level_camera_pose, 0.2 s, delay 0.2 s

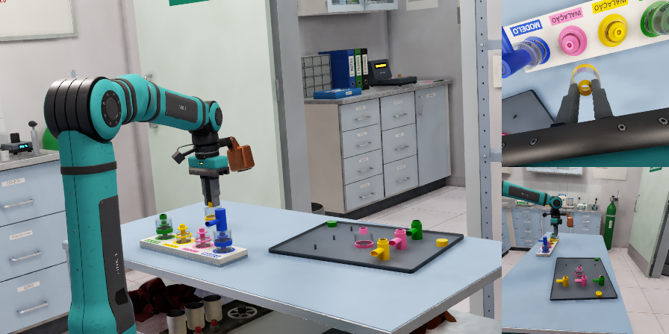R -137 402 1819, 1 100 0, -70 1 71, 19. Camera 530, -1 17 98, 100 8 0
R466601705501600500430501571019

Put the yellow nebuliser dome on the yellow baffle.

R445599707500600500430500571014
